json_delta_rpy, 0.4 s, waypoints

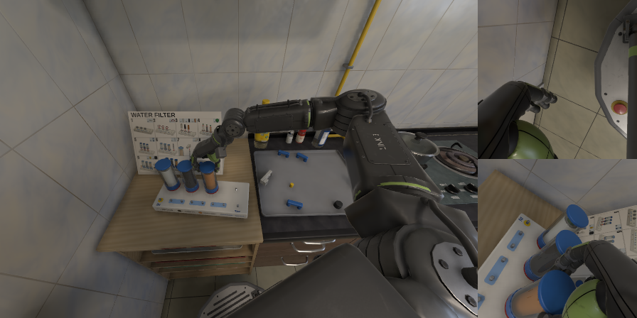R 501 -95 997, 0 -1 -100, 56 83 -1, 49, tips 16 16 124, 24 79 125, 7 80 125, -10 40 60, -21 40 54. L 28 257 487, -76 -24 -61, -39 -59 71, 96, tips 15 12 123, 21 -106 124, 4 -106 125, -13 -107 122, -28 -104 102. Base. Head -25 45. Camera 96 -33 1440, 64 -30 -71, -42 -91 0

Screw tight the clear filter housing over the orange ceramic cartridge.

{"right": {"position": {"x": 0.8, "y": 0.1, "z": -0.2}, "rotation": {"roll": -0.1, "pitch": -0.2, "yaw": -35.4}, "grip": 0.36, "thumb": {"thumb_x": 0.0, "thumb_y": 11.0, "thumb_z": -1.6}, "index": {"index_x": -1.0, "index_y": -8.1, "index_z": -0.8}, "middle": {"middle_x": -0.3, "middle_y": -8.8, "middle_z": -1.8}, "ring": {"ring_x": -0.9, "ring_y": 0.9, "ring_z": -2.6}, "little": {"little_x": -0.3, "little_y": 1.0, "little_z": -2.3}}, "left": {"position": {"x": 0.2, "y": -0.2, "z": 0.2}}, "head": {"pan": 0.1, "tilt": 0.0}}
